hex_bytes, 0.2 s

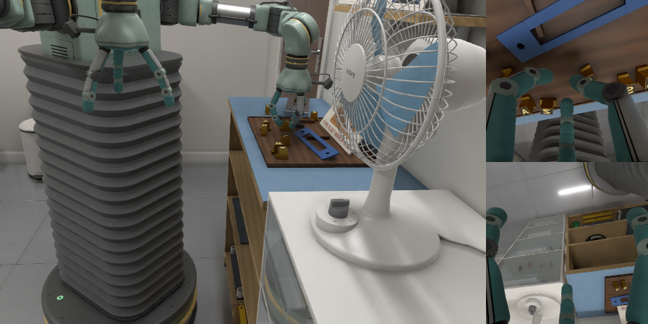R -210 193 704, 0 100 0, 56 0 83, 142, tips 0 -82 147, 71 41 147, -71 41 147. L 149 324 1009, 0 100 1, 36 1 -93, 30, tips 0 12 147, 24 -14 147, -24 -14 147. Base. Camera 391, 2 41 91, 100 -5 0

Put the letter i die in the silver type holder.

8007FA8018008008000008008008008008008008008008007568F68057FA7FA78CCAA800800800800800800800800800800800800
